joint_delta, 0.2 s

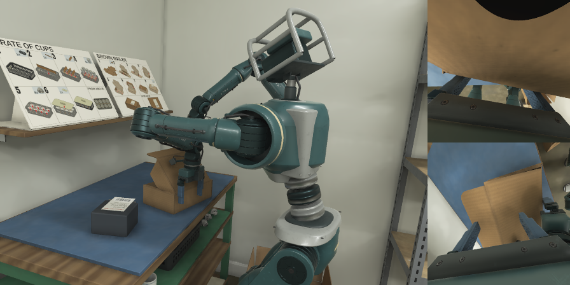R joints 139 3 -138 104 -65 44 169, 481 -36 229, 37 -2 -93, -93 3 -37, 85. L joints 93 20 -113 107 -93 69 87, 378 40 65, -1 0 -100, -1 -100 0, 110. Torso joints 361. Base. Camera -321 973 518, 53 -82 -19, -83 -55 6

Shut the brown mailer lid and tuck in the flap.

R412510548382592604377499 L499500500500500499499500 B500500500
